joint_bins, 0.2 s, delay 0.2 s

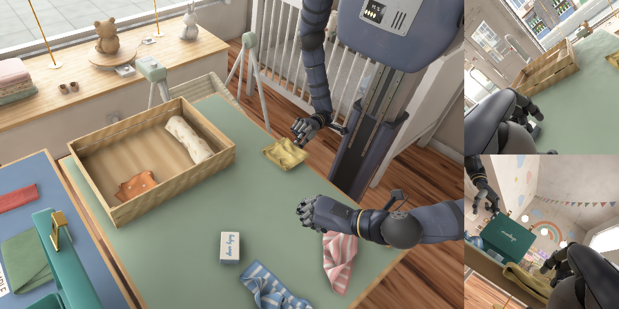R joints -23 17 -65 50 -131 -97 152, 151 -125 806, 89 13 -44, 44 6 90, 34, tips 15 13 124, 15 80 125, 7 44 74, -10 40 66, -22 39 60. L joints 19 49 -51 95 -72 37 103, 426 136 918, 9 -36 -93, -24 90 -37, 29, tips 15 -16 124, 15 -78 125, 6 -44 74, -10 -40 65, -21 -39 60. Torso joints 878. Base. Camera 872 328 1604, -46 -51 -72, -76 65 3

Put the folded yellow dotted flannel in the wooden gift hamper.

129 128 128 129 129 130 127 88 128 128 128 128 128 128 128 128 128 128 128 128 128 128 128 128 128 128 128 128 128 128 80 128 128 128 128 128 128 128 128 128 128 128 128 128 128 128 128 128 128 128
